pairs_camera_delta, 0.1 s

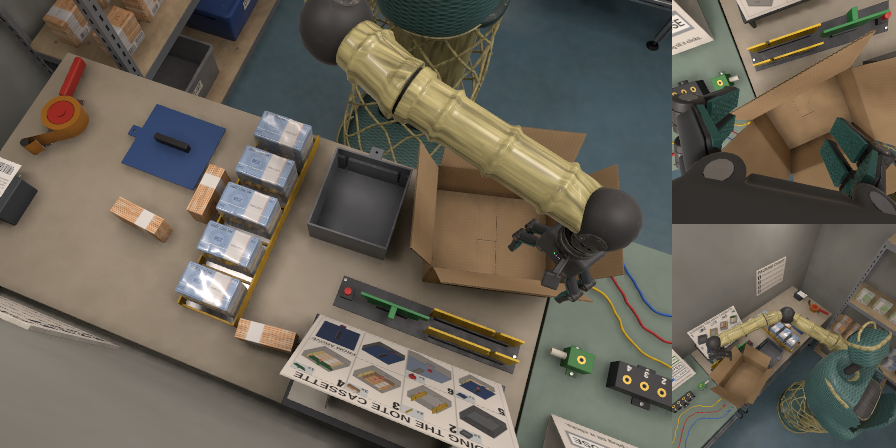R 373 77 890, 2 36 93, -59 -75 30, 106. Base. Camera 1207, -2 -34 -94

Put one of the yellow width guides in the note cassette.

position x=-6 y=+5 z=-6 rotation rx=-3.7 ry=-2.0 rz=-6.7 grip=-33 | base forward=+0 left=+0 turn_left=+0.0
